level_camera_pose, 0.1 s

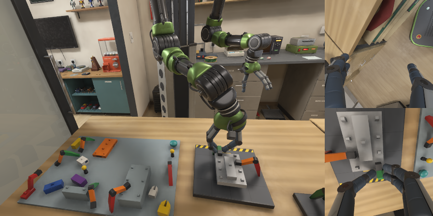R 164 389 401, -13 99 4, -97 -13 19, 14, tips 0 -15 144, 12 17 147, -12 16 147. L 473 364 803, 19 91 -38, -40 42 81, 126, tips 0 75 145, 12 -74 147, -12 -74 147. Base. Camera 1312, -4 48 87, 100 8 0
R541597350487599504403487519014t500500500i500500500m500500500 L618591451519591462460542581126t500500500i500500500m500500500 B500500500

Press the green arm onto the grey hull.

R541595349488599509403487519018t500497501i500501500m500502500
